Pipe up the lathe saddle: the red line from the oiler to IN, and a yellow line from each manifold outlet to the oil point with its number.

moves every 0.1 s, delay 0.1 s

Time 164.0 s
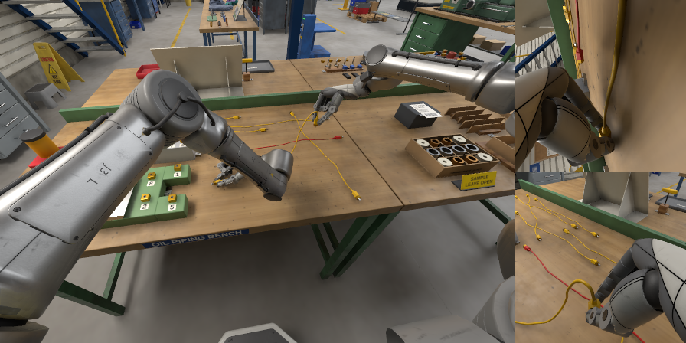C546 R556600407457586472445500584002t516538635i517562636m507549568r489547560e621541320 L470635366420551470535501407001t516462634i517438637m507453575r489457566e464546324 E491546

Rt502519494 Lt504467485i508538481m500500497r500499497
Rt502519493 L499500498t505463482i509541478m500500497r500499497
Rt502519493 L499497498t505462482i509541477m500500497
Rt502519493 L498489498500500499500t505463482i509542477m500499497r500499498
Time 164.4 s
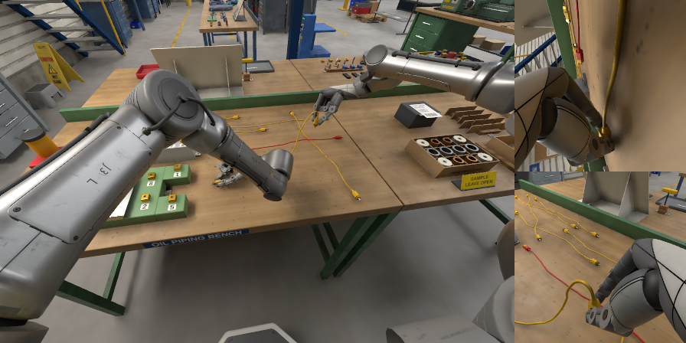C546 R556600407457586472445500584002t516538635i517562636m507549568r489547560e621541320 L470635366420551470535500406001t516462634i517438637m507453571r489455562e464545324 E491546

R498497499t502519493 L498479498500500498500t504466484i508539480
R496495499500502500500t501519494 L499470498501500496500t503473489i506531486m500499498r500499499
R493493499500504500500t501519494 L498465498502500493500t501481494i504523491m500499498r499499499e486467498
R490491500500505500500t501519493 L497464498504500489500t502480493i505524490r499499499
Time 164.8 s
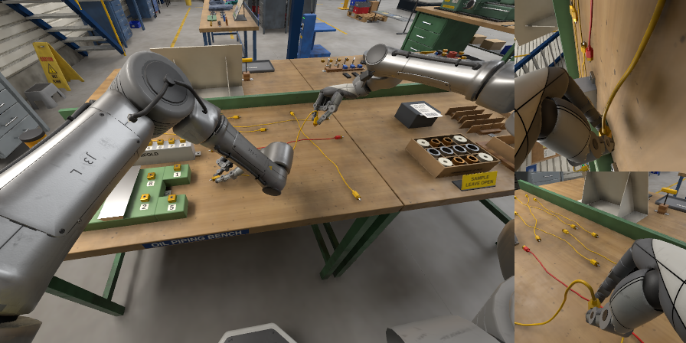C546 R555599407456586472446500584002t516538635i517562636m507549568r489547560e621541319 L470627365421554470535500406001t516462634i517438637m507452568r489454560e460538323 E491546

R488489501501505500500t501519493 L497464498504501486500t503475491i505528488r500499500
R485487502501506500500t501519493 L496463498505501484500t503470488i506531486m500500501
R484486502500507500500t501519493 L495461498505500483500t504467485i507534483
R484487501500508500500t501519494 L495461497505500482500t505464483i508537481e460466487
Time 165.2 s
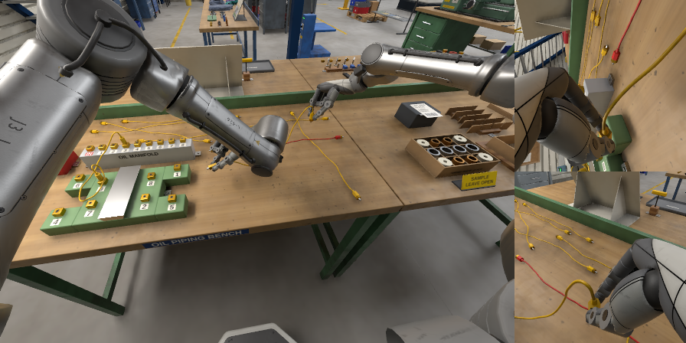C546 R550595409454586476453500588002t516538635i517562636m507549568r489547560e621537319 L469612365433570476533499406003t516464635i517439637m507451567r489453560e447520321 E491546

R484487501500508500500t501519494 L496461497505501482500t505461481i508540478
R485486502501507500500t501519494e491485504 L496461497505501482500t505461481
R484486502501507500500t501519493e490485505 L495461498505501482500t505462481
R484486502500507500500t501519493 L494462498505501482500t505462481i508541477
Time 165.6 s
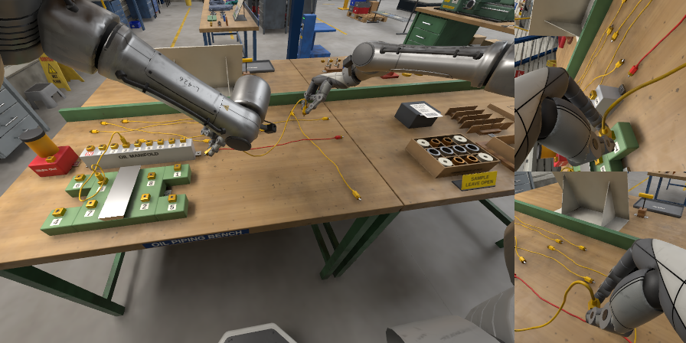C546 R544590410452586481463500593002t516537635i517562636m507549568r489547560e619531319 L469596365454587483531498405002t516462634i517439637m507451568r489453560e429506314 E491546

R484487502500507500500t501519493 L495463498505501482500t505462481
R485487502501507500500t501519493 L495465497505500483500t505462481
R486487501500507500500t501519494 L495465497505500484500t505462481
R486487501500507500500t501519494 L495465498505501483500t504465484i507538480e466493478
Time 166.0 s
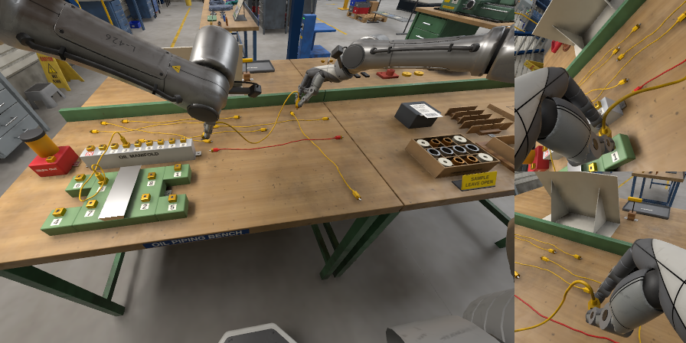C546 R538584412450586486473500596002t516537635i517562636m507549568r489547560e616524320 L468581365479597491530498404001t516462634i517439637m507451568r489453560e411500305 E491546

R485487502501508500500t501519494 L495465498505501482500t503473489i505531486m500500499
R485488501501507500500t501519493 L495466497505501484500t502481493i504523491r500500499
R486489501500506500500t501519493 L495471497504501486500t502479492
R491492501500504500500t501519493 L497479498503501489500t502481493i504522491
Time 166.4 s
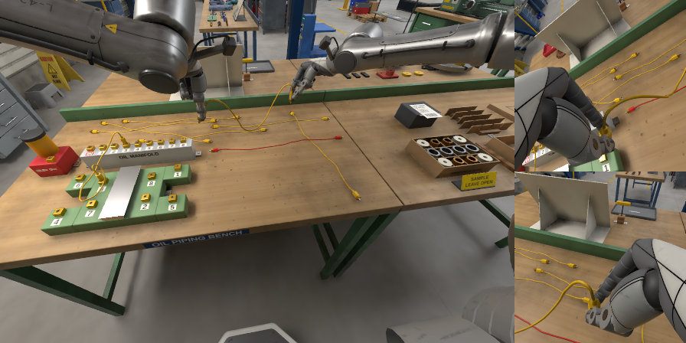C546 R532579414449586492484499599002t516537635i517562636m507549568r489547560e613519321 L468566364503600499528498404002t516463635i517439637m507451567r489453560e396497294 E491546

R495495500500503500500t501519494 L498488499502500493500t502480494r500500501
R498498499t501519494 L500494499501500497500t502480494i504522492m500500501
Rt501519494 Lt503479493i504520492
Rt501519493 Lt503479492
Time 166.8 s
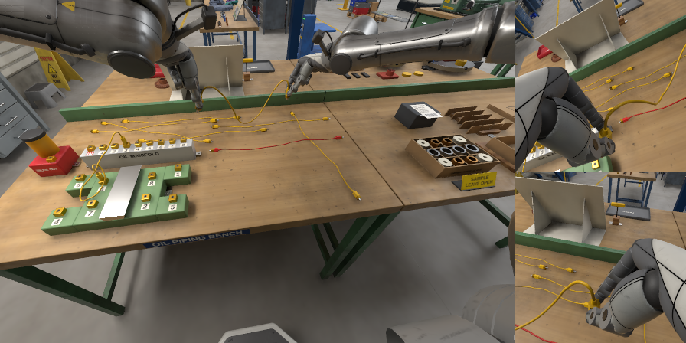C546 R529577415449586494488500599002t516537635i517562636m507549568r489547560e611517321 L468560364515599502527498404003t516464635i518439637m507451567r489453560e391498290 E491546

Rt501519493 Lt503479493i502521492
Rt501519493
Rt501519494
Rt501519494 Lt504480493i494522490
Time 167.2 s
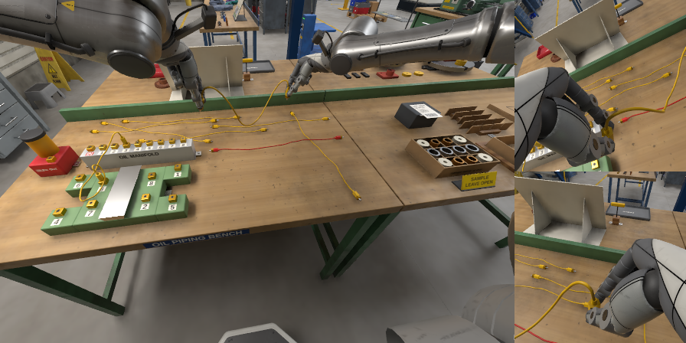C546 R529577414448585494488500599002t516537635i517562636m507549568r489547560e611517321 L468560364515599502527498404002t516463635i527440637m507451568r489453560e391498290 E491546

Rt501519494i504481492
Rt501519493 Lt505480493i494523490
Rt501519493i503481492 Lt506480493i495522490
Rt501520493 Lt507479493i497522491
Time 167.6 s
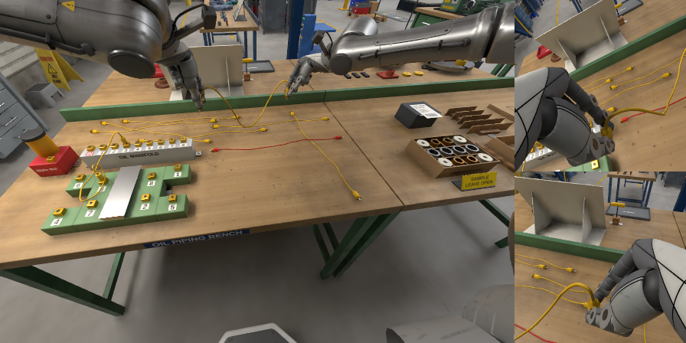C546 R529577414448585494488500599002t516537635i519562636m507549568r489547560e611517321 L468560364515599502527498404002t516463635i524440637m507451568r489453560e391498290 E491546

Rt502520494 Lt507479493i498522491
Rt501520494 Lt508479492i495522490
Rt501520494 Lt510480493i491521490
Rt501520493 Lt509480493i494522490
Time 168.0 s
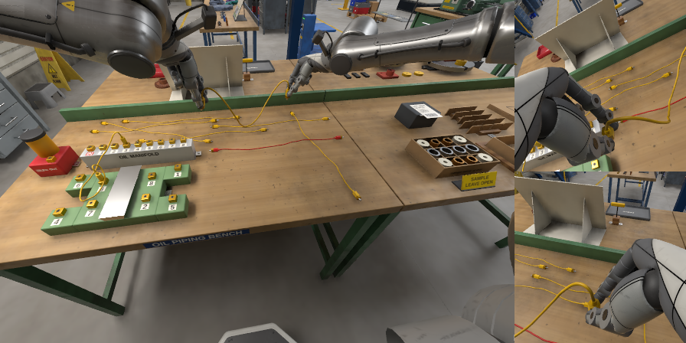C546 R529577414448585494488500599002t516537635i517561635m507549568r489547560e611517321 L468560364515599502527498404000t516462635i528441637m507451568r489453560e391498290 E491546

Rt501520493 Lt510478492i503519493
Rt501520493 Lt510478492i503518493 B500504504
Rt501520493 Lt510478492 B502514517
Rt501520493 Lt509479493i503520493 B503528533
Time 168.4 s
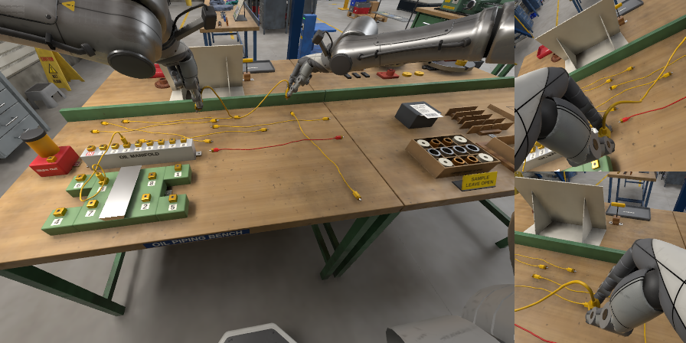C546 R529577414448585494488500599002t516537635i517562635m507549568r489547560e610517321 L467560364514599502527498404002t516463635i517439637m507451568r489453560e390498290 E491546

Rt502522492i504480492 Lt509480493 B504541547
Rt502522492 Lt509480493 B504551559
Rt502520493i503481492 Lt509481493i504521492 B504556566
Rt502519493 Lt509481493 B504558569
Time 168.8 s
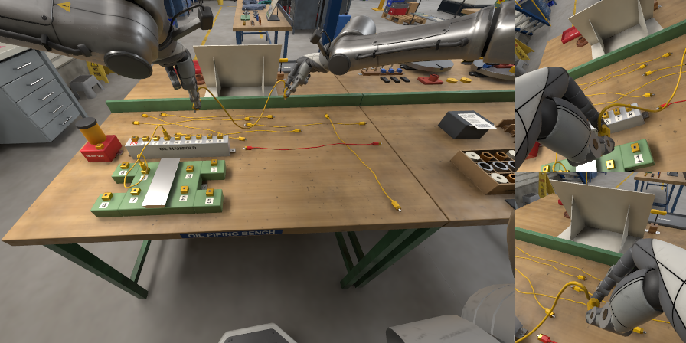C546 R528577414448585494488500599002t516538635i520562636m507549568r489547560e609516321 L466560364514599502527498404002t516462634i517438637m507451568r489453560e389498289 E491546

Rt502519493 Lt509481493 B504556567
Rt502520493 Lt509481494i503522492 B504551560
Rt502520493i502482493 Lt509481493 B503542550
Rt502520493 Lt509481493 B503530536
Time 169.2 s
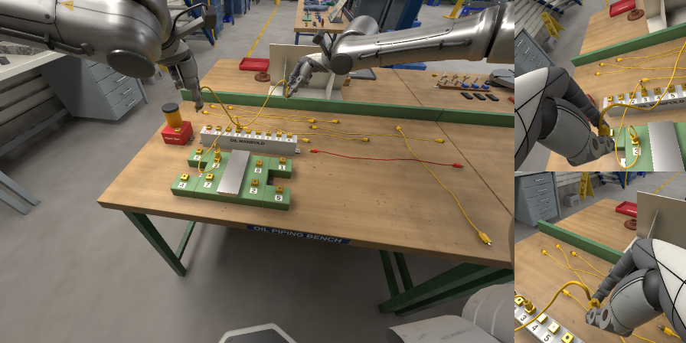C546 R530577414449586494488500599002t516537635i518561635m507549568r489547560e612516321 L468560364515599502526498404002t516462634i518438637m507451568r489453560e392498290 E491546

Rt503520493 Lt509481493 B502516520
Rt503522493i504480492 Lt509481493
Rt502520494i503482493 Lt509481494
Rt502519494 Lt509481494
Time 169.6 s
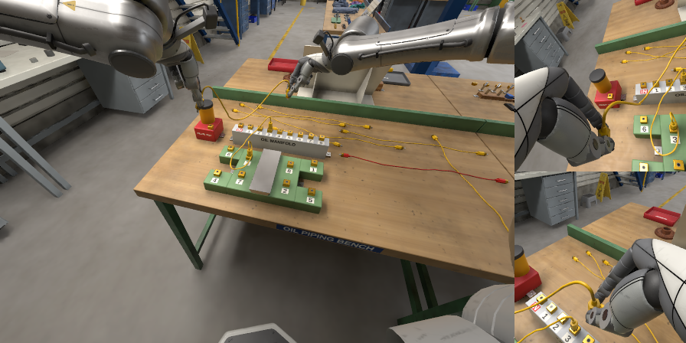C546 R530577414449586494489500599002t516537635i518562636m507549568r489547560e613517321 L469560364515599502526498404002t516462634i517438637m507451568r489453560e393498291 E491546

Rt503519493i502481492 Lt509481494
Rt502520493 Lt509481493
Lt509481493
Lt509481493
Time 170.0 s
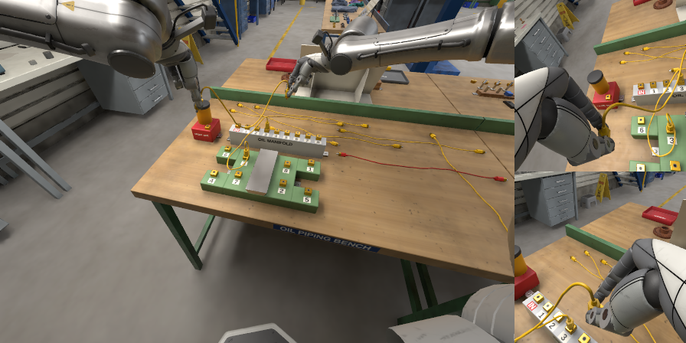C546 R529577414448585494488500599002t516537635i518562636m507549568r489547560e611517321 L467560364514599502527498404002t516462634i517438637m507451568r489453560e391498290 E491546

Lt509481493
Lt509481493
Lt509481493
Lt509481493
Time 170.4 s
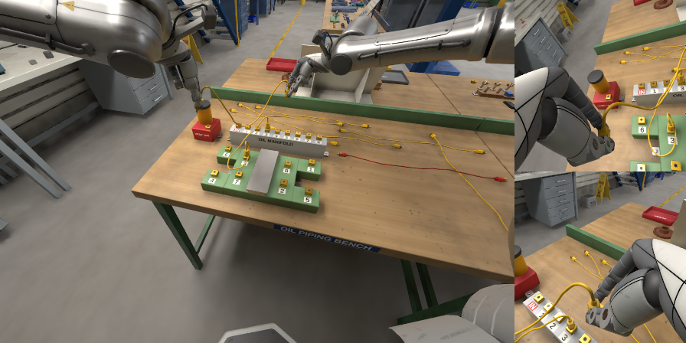C546 R529577414448585494488500599002t516537635i518562636m507549568r489547560e611517321 L468560364514599502527498404002t516462634i517438637m507451568r489453560e390498290 E491546

Lt509481493
Lt509481494
Lt509481494
Lt509481494
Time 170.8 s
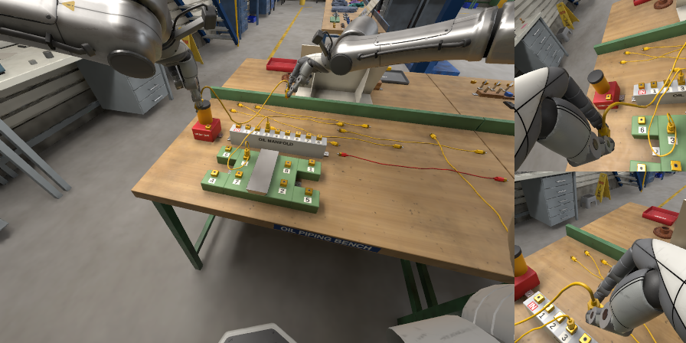C546 R529577414448586494488500599002t516537635i518562636m507549568r489547560e611517321 L468560364515599502527498404002t516462634i517438637m507451568r489453560e391498290 E491546

Lt509481493
Lt509481493
Lt509481493
Lt509481493
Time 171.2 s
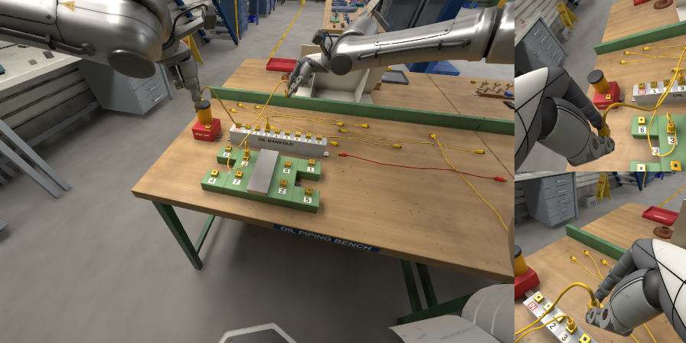C546 R529577414448585494488500599002t516537635i518562636m507549568r489547560e611517321 L468560364514599502527498404002t516462634i517438637m507451568r489453560e391498290 E491546

Lt509481493
Lt509481494
Lt509481494
Lt509481494
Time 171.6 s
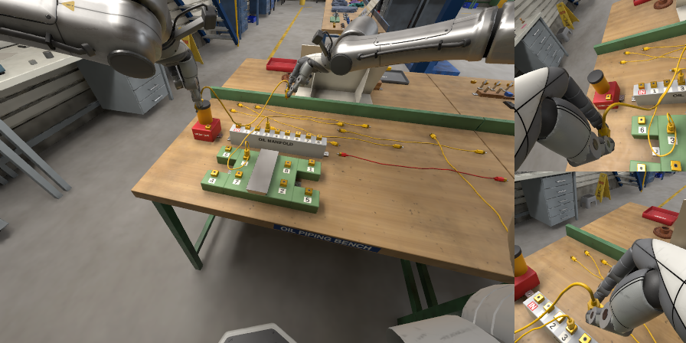C546 R529577414448585494488500599002t516537635i518562636m507549568r489547560e611517321 L468560364515599502527498404002t516462634i517438637m507451568r489453560e391498290 E491546

R499500498 Lt509481493
R500503498500502500500 L499499499501500498500t509481493
R501508498500504500500 L499499499501500496500t509481493
R501516498500507500500 L499500499502501492500t509481493
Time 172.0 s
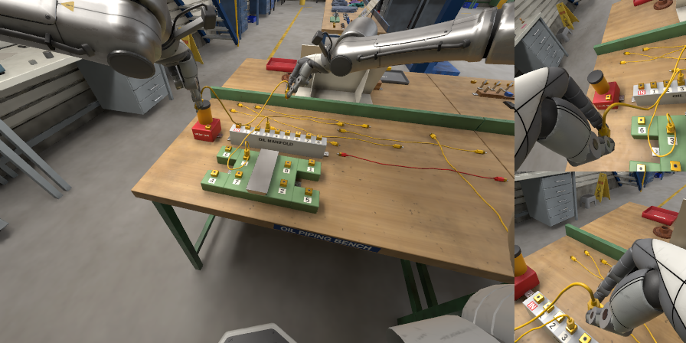C546 R529578414448586495490500599002t516537635i518562636m507549568r489547560e611517321 L468560364516599503526498404002t516462634i517438637m507451568r489453560e390498290 E491546

R501525498500509500500 L500500499504502488500t509481494
R501531497500511500500t505522492i503480492 L500500499505502485500t509479493i504523491
R502533496500513500500t505520493i502482493 L500500499505501484500t509479493
R502531497501512500500t505520493 L500500499504501485500t509479492
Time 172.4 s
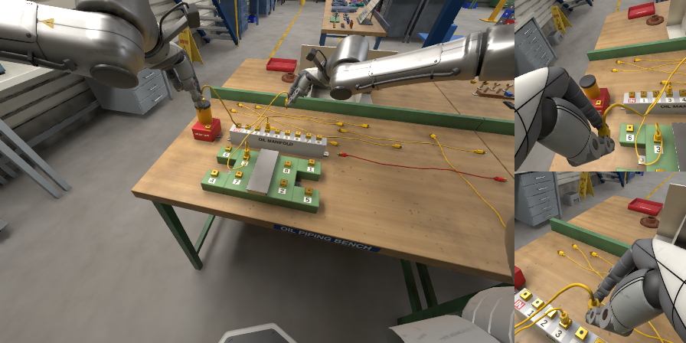C546 R530588414449586501502500600002t516537635i519562636m507549568r489547560e613522322 L468560365531595507524499403002t516462634i517438637m507451568r489453560e383504287 E491546

R503526497501511500500t505523491i501478490e501524506 L500500499504501487500t509481493i503521492
R502518498500508501500t505521493i503480492 L500500499503501491500t509477491i504524490
R500510499500504501500t505519494i503482493 L500500499502501494500t509479492i504523491
Rt505519494 Lt509481493i503521492
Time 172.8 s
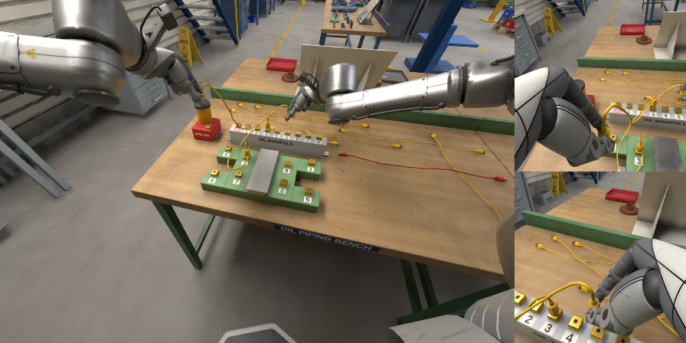C546 R531600414449586510518500598002t516538635i518562636m507549568r489547560e615532324 L469560365548587511523500403002t516462634i517439637m507451568r489453560e376511284 E491546

Rt505520493 Lt509481494i500523491
R501499498t505520493 Lt509481494
Rt505520493 Lt509481493i504521492
Rt505519493i501481492 Lt510480493
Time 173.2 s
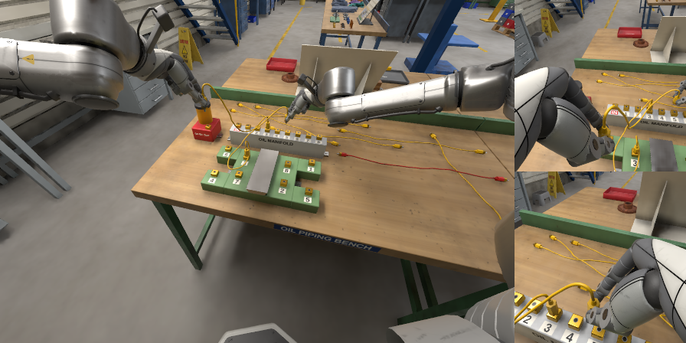C546 R532601414449586510519500598002t516538635i519562636m507549568r489547560e615533324 L470560365550586512522500403002t516463634i517439637m507451568r489453560e375512284 E491546

Rt505519493 Lt509480493
Rt506520493i503482493 Lt509480493
Rt506520493i503482493 Lt509480493
Rt506520493 Lt509480493
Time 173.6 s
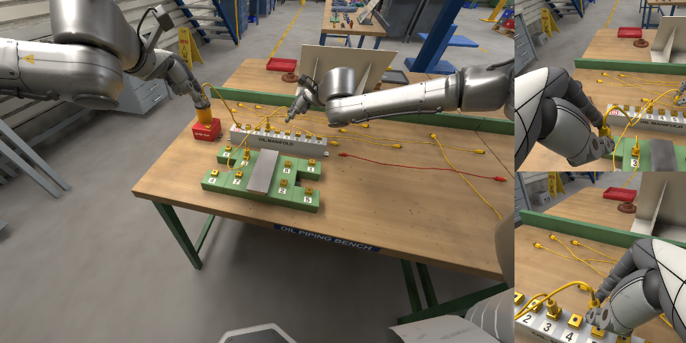C546 R532601414449586510519500598002t516537635i517562636m507549568r489547560e615533324 L470560365550586512523500403002t516463634i519439637m507451568r489453560e375512284 E491546

Rt506520493 Lt509480493
Rt506520493 Lt509480493
Rt506520493 Lt509480493
R494502500499500499500t506520493 Lt509480493
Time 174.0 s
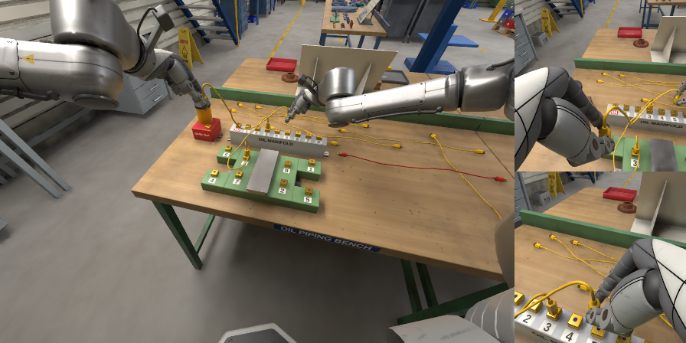C546 R532601414449586510519500598002t516537635i517562636m507549568r489547560e615533324 L470560365550586512523500403002t516463634i519439637m507451568r489453560e375512284 E491546

R487507502498500499500t506520493 Lt509481493
R482510503497500499500t506520493 Lt509481493
R481511503497501499500t506520493 Lt509480493
R487509502498501499500t506520493 Lt509481493
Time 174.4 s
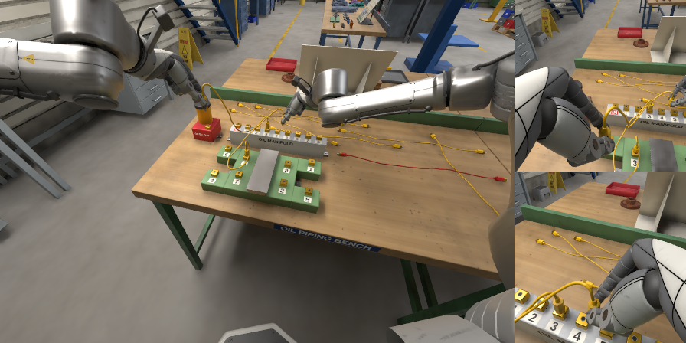C546 R527604415450586507519503598002t516537635i517562636m507549568r489547560e610534327 L470560365550586512523500403002t516463634i519439637m507451568r489453560e375512284 E491546

R495507499t506520493 Lt509481493
R500505498t506520493 Lt509481493
R501505499t506520493 Lt509481494
R501505499t506520493 Lt509481494
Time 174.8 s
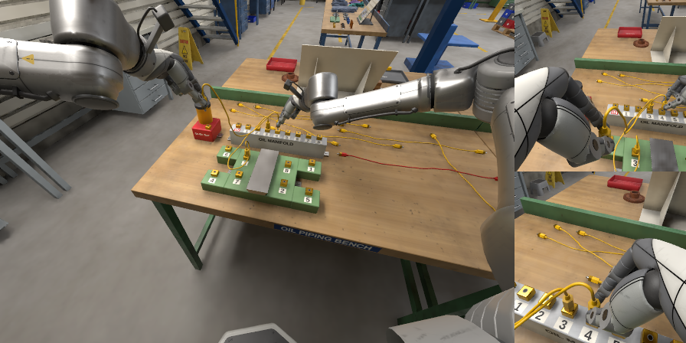C546 R524608415451587506520505598002t516537635i517562636m507549568r489547560e607536329 L470560365550586512523500403002t516463634i519439637m507451568r489453560e375512284 E491546

R500504499t506520493 L499499499t509481494
Rt505520493 Lt509480493
Rt506524491i504478491 Lt509480493
Rt506528489i505474488 Lt509480493
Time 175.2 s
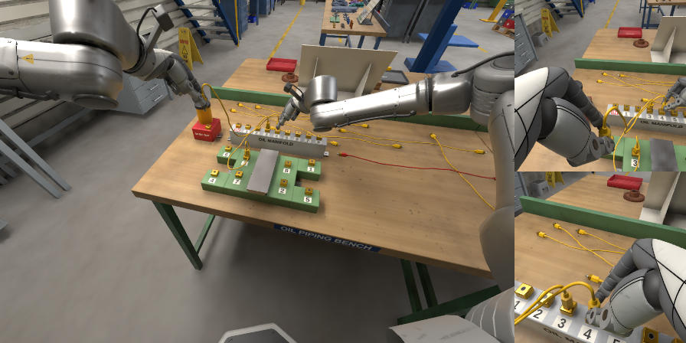C546 R524609416451587506520504598002t516538635i517562636m507549568r489547560e607538330 L469560365550586512523500403002t516463634i519439637m507451568r489453560e375512284 E491546

Rt507532487i506471486 Lt509480493
Rt507536483i507467482 Lt509480493
R500503499t508538481i508464480 Lt509480493
R500506499 Lt509480493
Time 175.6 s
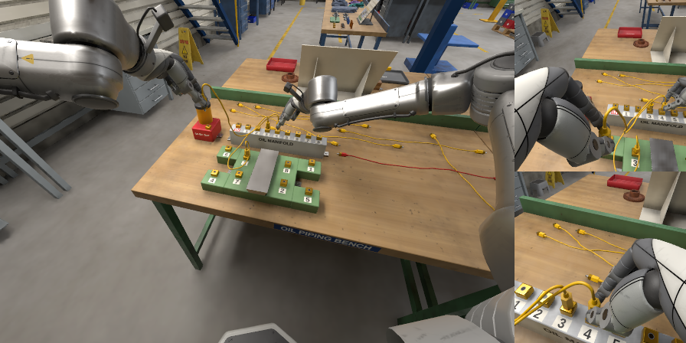C546 R524609416451587506520504598001t516538635i517562635m507549568r489547560e607538330 L469560365550586512523500403002t516463634i519439637m507451568r489453560e375512284 E491546

R500508498 Lt509480493
R500509498 Lt509480493
R499510498e496504503 Lt509480493
R499512498 Lt509480493
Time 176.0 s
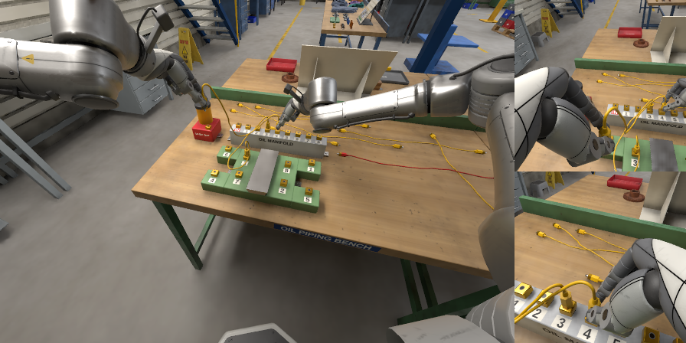C546 R524610416451587507520504598000t517539634i517562635m507549568r489547560e608539330 L469560365550586512523500403002t516463634i519439637m507451568r489453560e375512284 E491546

R500512498 Lt509480493
Rt505538481 Lt509480493
Rt505538481 Lt509480493
R500508498t505538481 Lt509480493
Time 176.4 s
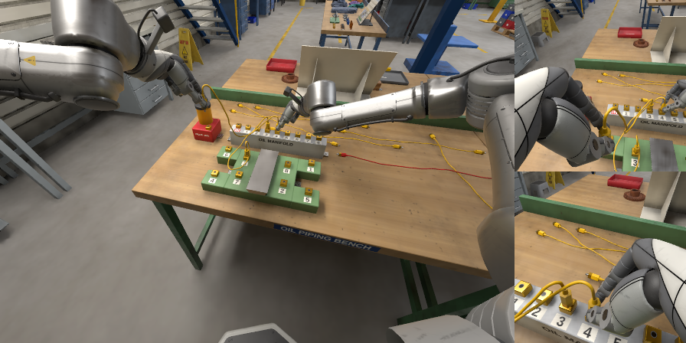C546 R524612417450587507520504598000t517539634i517562635m507549568r489547560e607540331 L469561366550586512523500403002t516463634i519439637m507451568r489453560e375512285 E491546

Rt505538481 Lt509480493
R500506498t505538481 Lt509480493
R500503498t505538481 Lt509480493
R500502498t505538481 Lt509480493
R500501498t505535484i507467483 Lt509480493
Rt502517494i503484494 Lt509480493
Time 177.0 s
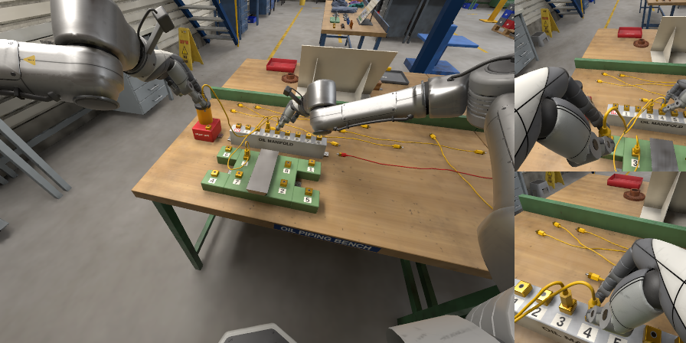C546 R524611416451587506520504598001t517539634i517562635m507549568r489547560e607539330 L469561366550586512523500403002t516463634i519439637m507451568r489453560e375512284 E491546

R500502498t500500499i500501500 Lt509480493
Rt500499500 Lt509480493
Lt509480493
Rt500499500i500500499 Lt509480493
